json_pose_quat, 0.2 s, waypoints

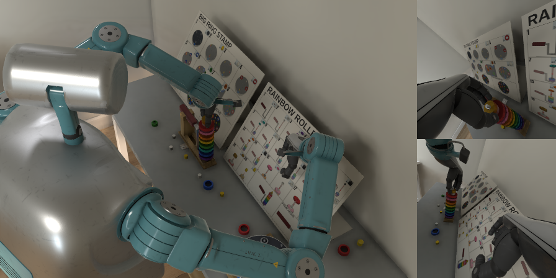R 519 -230 1001, -17 25 -95, 82 57 0, 32, tips 16 14 109, 15 80 109, 7 44 74. L 523 47 994, 0 0 -100, -68 -74 0, 30, tips 15 -23 125, 23 -69 125, 6 -69 126. Base. Camera -254 -628 1975, 53 45 -72, 66 -75 1
{"right": {"position": [0.519, -0.230, 1.001], "rotation": [0.138, -0.459, -0.875, -0.073], "gripper": 0.032, "thumb": [0.016, 0.014, 0.109], "index": [0.015, 0.080, 0.109], "middle": [0.007, 0.044, 0.074]}, "left": {"position": [0.523, 0.047, 0.994], "rotation": [0.002, 0.932, -0.363, 0.000], "gripper": 0.030, "thumb": [0.015, -0.023, 0.125], "index": [0.023, -0.069, 0.125], "middle": [0.006, -0.069, 0.126]}, "base": [0.000, 0.000, 0.000]}

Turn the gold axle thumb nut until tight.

{"right": {"position": [0.519, -0.230, 1.002], "rotation": [0.138, -0.459, -0.875, -0.074], "thumb": [0.016, 0.014, 0.108], "index": [0.016, 0.080, 0.109]}, "left": {"rotation": [0.001, 0.991, -0.131, -0.001], "thumb": [0.016, -0.024, 0.125], "index": [0.023, -0.068, 0.125], "middle": [0.006, -0.068, 0.126]}}
